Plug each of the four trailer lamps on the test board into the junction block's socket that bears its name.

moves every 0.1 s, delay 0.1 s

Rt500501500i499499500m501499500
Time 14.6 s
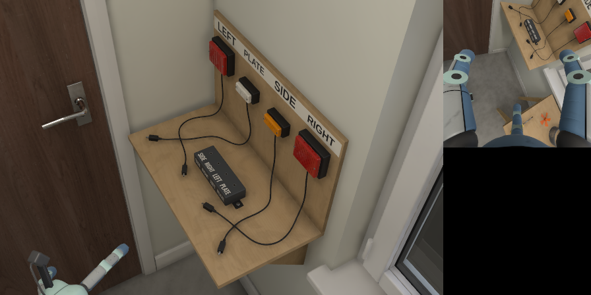C546 R444696359520563575597500474142t500418647i571541647m429541647e359641358

Rt500505500i493496501m507496501
Rt500523506i477487506m523487506
Rt500527506i474485505m526485505
Rt500524504i474485503m526485503
Rt500514500i475485499m525485499
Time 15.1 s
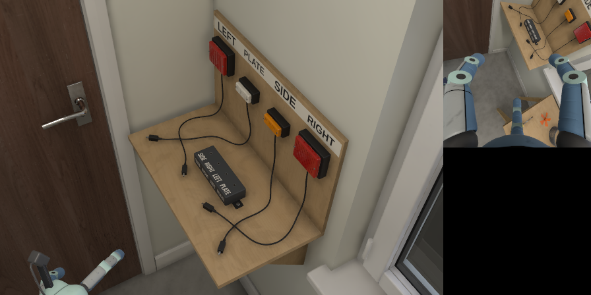C546 R444696359520563575597500474107t500438652i553530651m447530651e359641358

Rt500510498i478487498m522487498
Rt500509497i480489498m520489498
Rt500513495i482490497m518490497
Rt500511496i483490496m517490496
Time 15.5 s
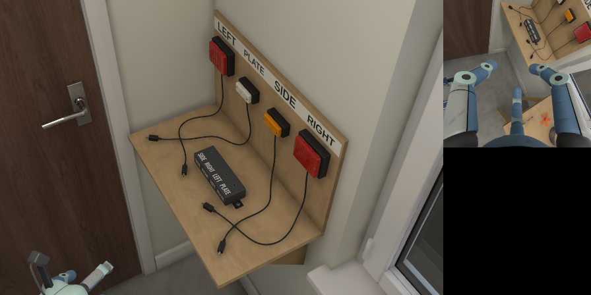C546 R444696359520563575597500474052t500455651i525514651m475514651e359641358

Ri487493497m513493497
hold
hold
hold
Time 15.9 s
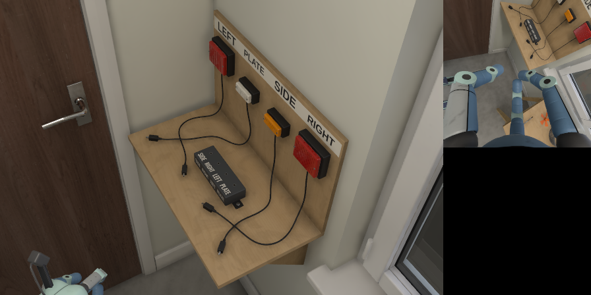C546 R444696359520563575597500474020t500466647i508505647m492505647e359641358

B504500500
B514501500
B528503500
B542504500
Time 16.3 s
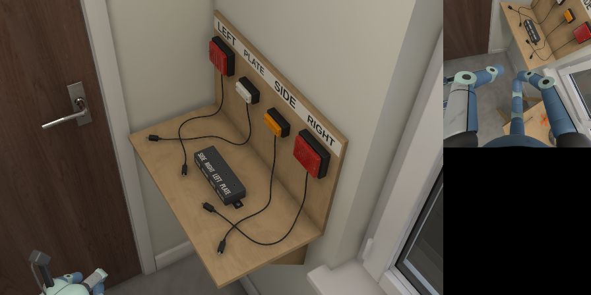C546 R445696359520563575597500474018t500466647i507505647m493505647e361641359

B551505500
B558505500
B561506500
B560506500
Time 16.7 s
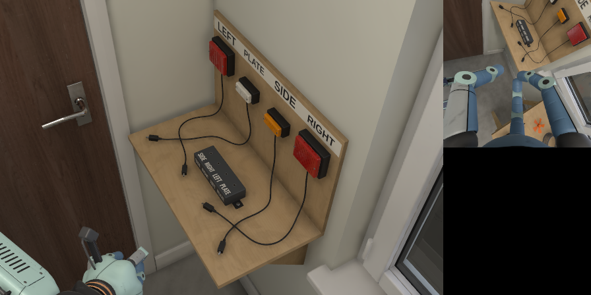C546 R463696371520563575597500474018t500466647i507505647m493505647e379641370

B555505500
B548504500
B537503500
B524502500
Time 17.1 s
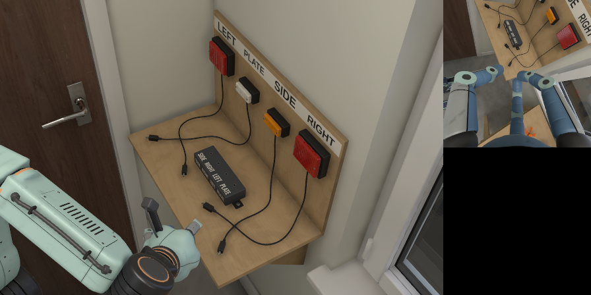C546 R484696385520563575597500474018t500466647i507505647m493505647e399641384

B509501500
hold
hold
hold
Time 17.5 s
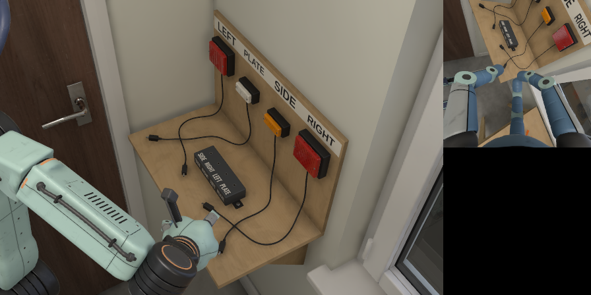C546 R489696388520563575597500474018t500466647i507505647m493505647e405641387

hold
hold
hold
R498504508500497501500
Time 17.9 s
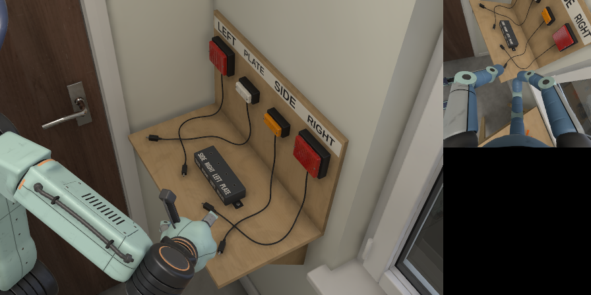C546 R489696388520563575597500474018t500466647i507505647m493505647e404641387

R496509517500493503500
R495513527500489504500
R494515533500486505500
R492517537500484505500
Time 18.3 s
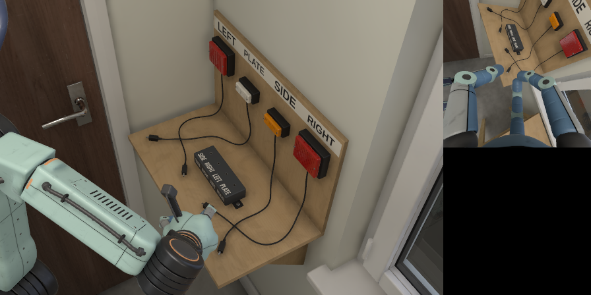C546 R488700395510564577599504484018t500466647i507505647m493505647e405641386

R492517538500483505500
R492517538500483505500
R492517538499482504500
R491516538499482503500
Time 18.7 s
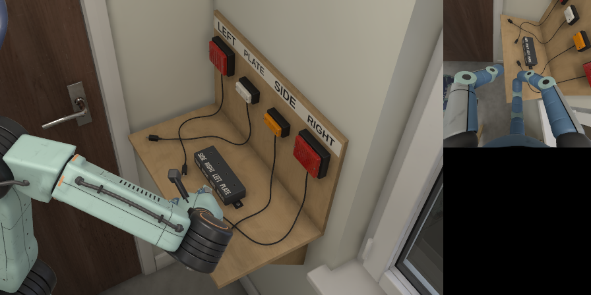C546 R484707411486564576599512509018t500466647i507505647m493505647e411641383

R491516539499482503500
R492515539499483502500
R491515539498483502500
R490515540498482501500
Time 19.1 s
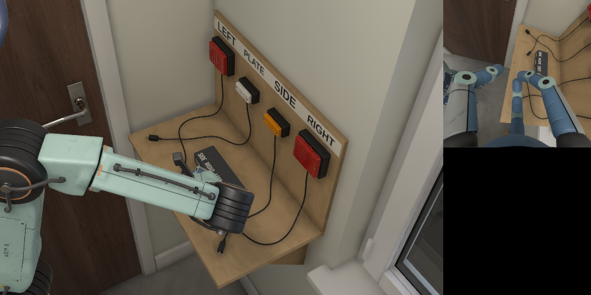C546 R479714428464564567592516534018t500466647i507505647m493505647e420643383

R490516540499482500500
R490516541499482499500
R489516542499483498500
R488516544499483497500
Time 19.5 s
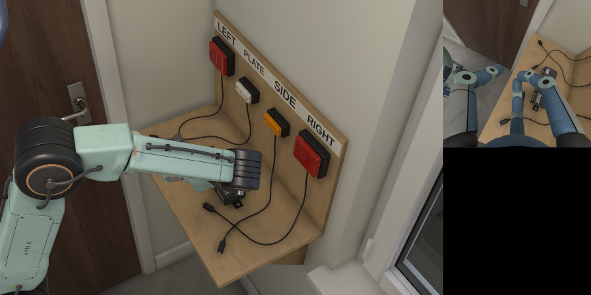C546 R475721446446566553579518558018t500466647i507505647m493505647e431648389

R488516546499483497500
R487517547500483496500
R487518547500483495500
R486518548501484495500
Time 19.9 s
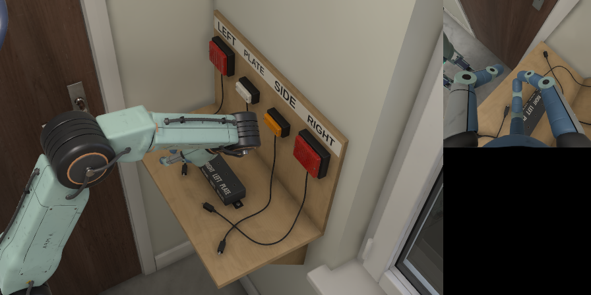C546 R469729465438569536562516577018t500466647i507505647m493505647e439654400

R486518548501485495500
R485518547502486494500
R485518547502487493500
R485519548503488493500
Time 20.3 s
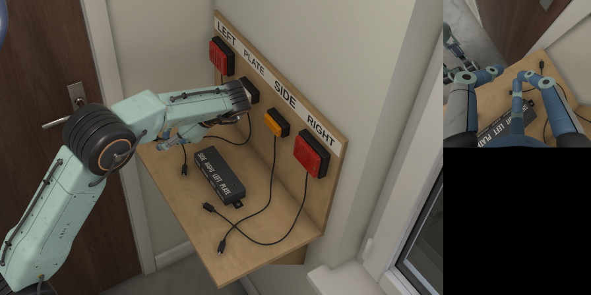C546 R463737486437574521543511590018t500466647i507505647m493505647e443663415

R486520547503489493500
R486522546503489493500
R486523544503490493500
R487525540503492494500
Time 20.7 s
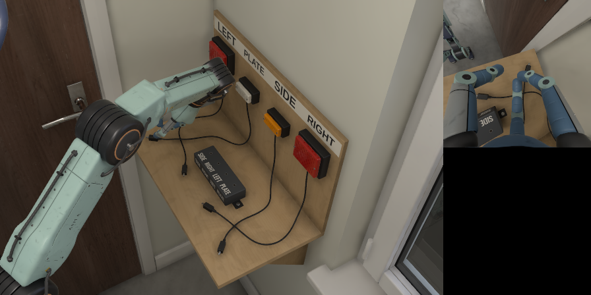C546 R457746506442580512526505596018t500466647i507505647m493505647e443675430

R489526535503494495500
R493525524502496496500
R496520513500497498500
R499511505
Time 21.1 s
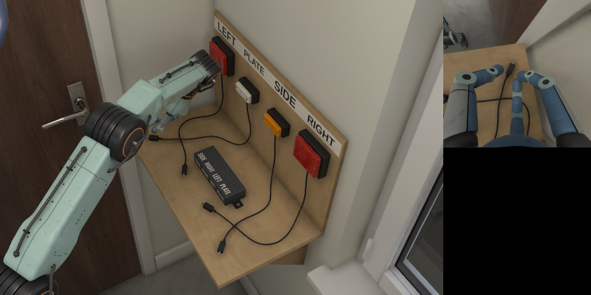C546 R453757521447584509516500599018t500466647i507505647m493505647e442687442

hold
R500500500
hold
R500501500
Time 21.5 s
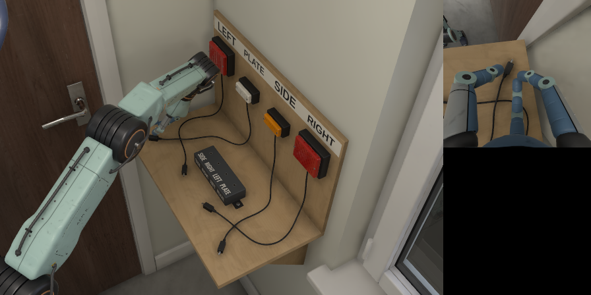C546 R452760522447585507515500599018t500466647i507505647m493505647e442690444

R498505499
R497510499501501499500
R497513499
R498515499
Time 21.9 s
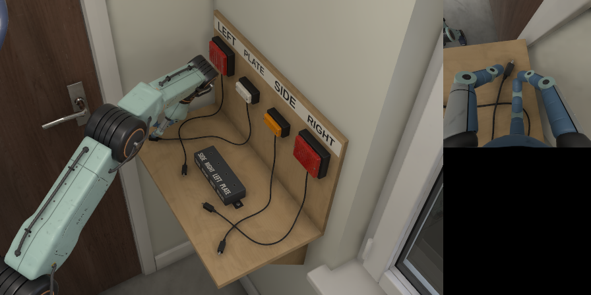C546 R451763522448585509516499599018t500466647i507505647m493505647e442689443

R499514500
R500512500
R500510500
R500508500
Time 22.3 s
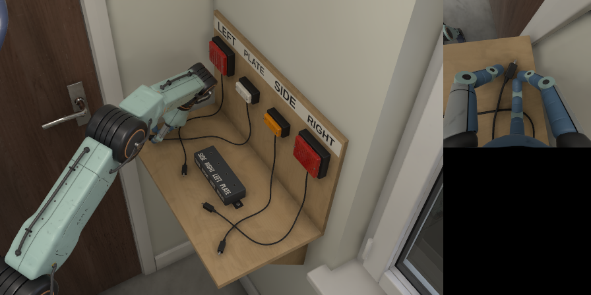C546 R451769522448585509516499599018t500466647i507505647m493505647e442690444

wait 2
Rm499499500
R500501500
Rt500505500i496498499m503498500
R500502500m503498500
Rt500505500i496498499
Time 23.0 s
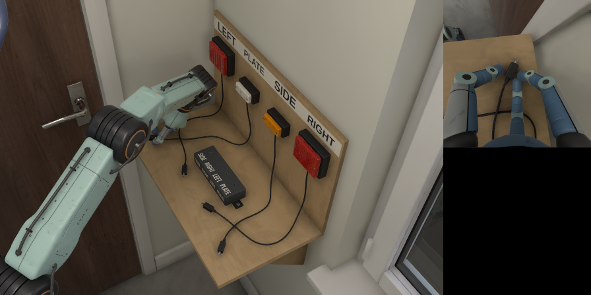C546 R451770522448585509516499599016t500467647i508504647m494504647e442691444

Rt500505500
R499502500t500505500
Rt500505500
hold
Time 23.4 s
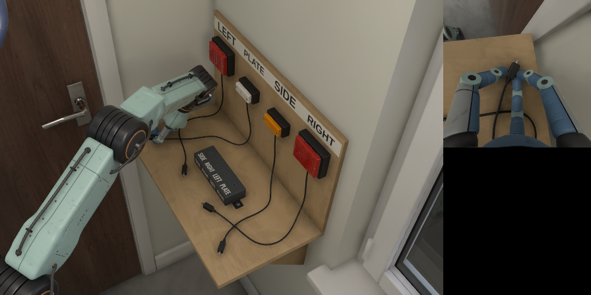C546 R451770522448585509516499599011t500474647i508503648m496503647e442691444

Rt500515494i479489486m518489487
Rt500529484i464481466m532481468
Rt500537474i456476447m540477449
Rt500536475i457477448m540477450
Rt500534478i458478453m538478455
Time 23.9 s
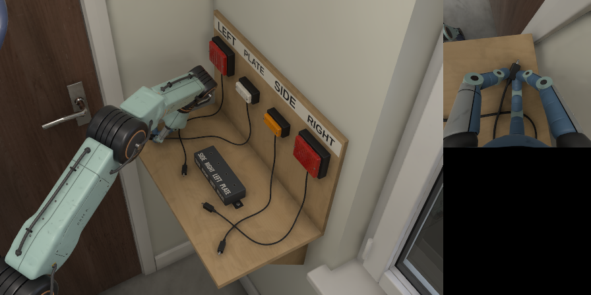C546 R451771522448585509516499599005t500478646i506501647m497502645e442691444

Rt500528484i462480462m534480465
R500499500t500525486i465482467m531481469
R500492500502500499500
R501483499505499497500
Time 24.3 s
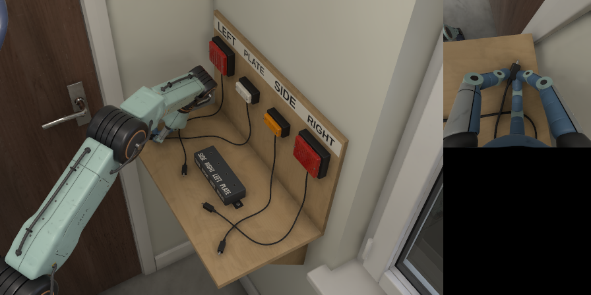C546 R451771522448585509516499599005t500479645i506502647m497502645e442691444

R503473496509499495500
R505468494513499493500
R508465491514499491500
R510466489514499489500
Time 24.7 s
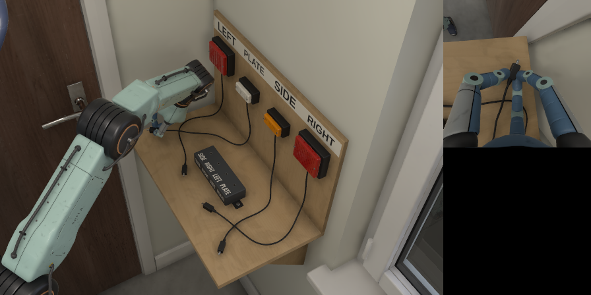C546 R452761521454587519514486598005t500478645i506502647m497502646e440679437

R512468487514499488500
R514471485513499488500
R516473484513500487500
R516476484512500487500
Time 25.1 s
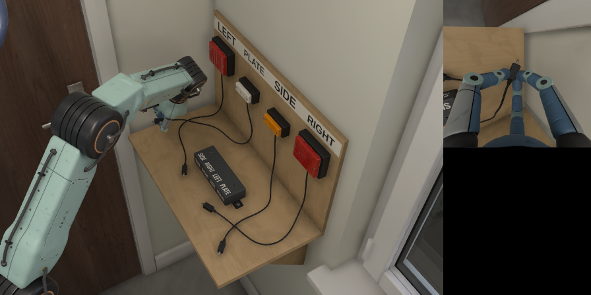C546 R458746516469588537508463593005t500478645i506502647m497502646e434663422

R516478483511500486500
R517480482510501485500
R518481482509501484500
R518483482508501484500
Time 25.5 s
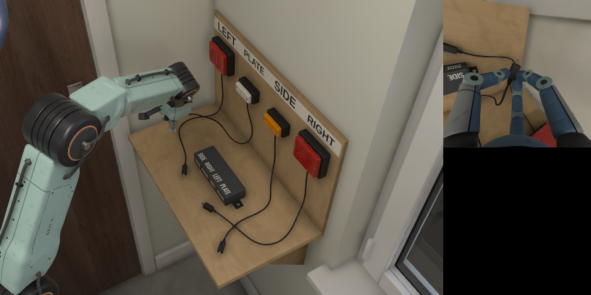C546 R466736509488584552498447585005t500478645i506502647m497502646e428652408

R518485481507501484500
R517487481507501483500
R518488481506501482500
R518490481504501482500
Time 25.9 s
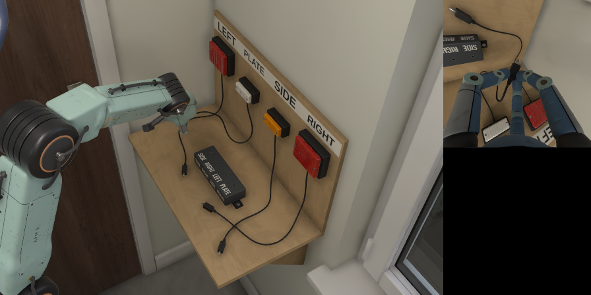C546 R474729501509578562485439578005t500478645i506502647m497502646e422646397

R519492481503502482500
R519494480502502482500
R519496480501502482500
R520497480500503482500
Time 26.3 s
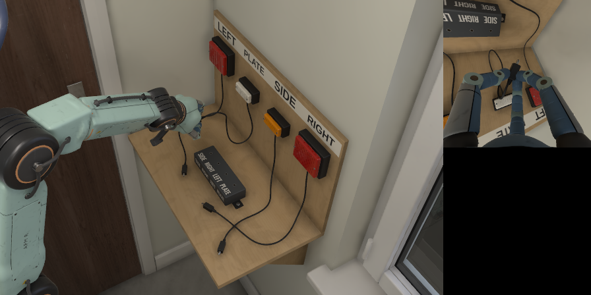C546 R483725493530569565470442576005t500478645i506502647m497502646e417643389

R521500480498503482500
R520502480497502482500t500527485i463481464m533480466
R520506480496503482500
R522509479494504483500t500525486i465482467m532481469
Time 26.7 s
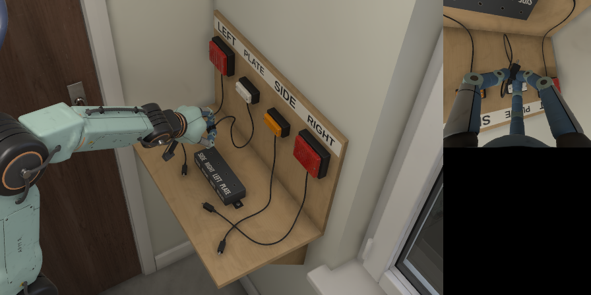C546 R492724484549560563458453578005t500478645i506502647m497502645e414642386

R522514479492504484500t500529483i462480461m535480463
R520519481490504484500t500532480i459478455m537478457
R516525484489503486500t500535477i457477449m540477451
R513528486488502488500
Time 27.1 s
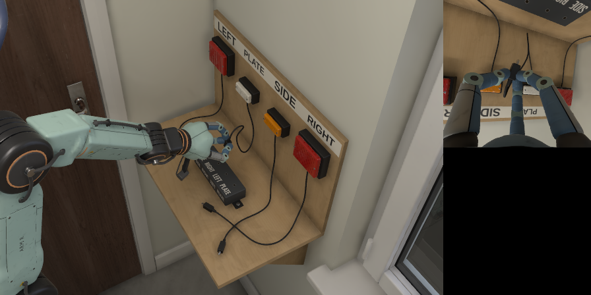C546 R501730475566552554453473584005t500479645i506502647m497502645e416643388

R508531488489501491500
R504530492491501495500t500530481i460479457m536479460
R501526496494500499500t500525486i464482467m531481469
R499520498496500501500i465482467
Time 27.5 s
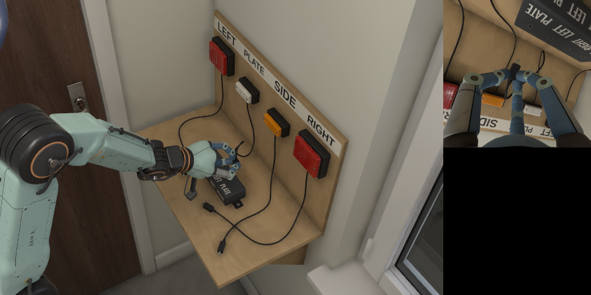C546 R505742470574551545452494587005t500479645i507502647m498502645e422646396

R499511499
hold
R500499500500500501500
R500499500
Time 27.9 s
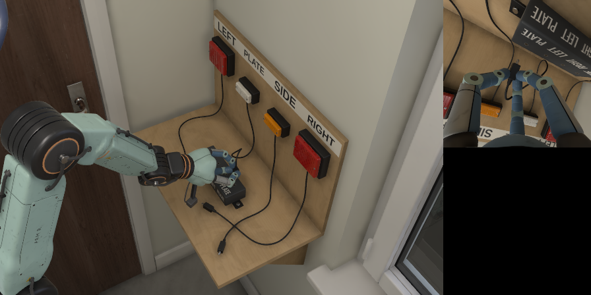C546 R505748469573553543452496587005t500478645i507502647m497502645e425648398

hold
hold
R500502500
R499505500501500501500
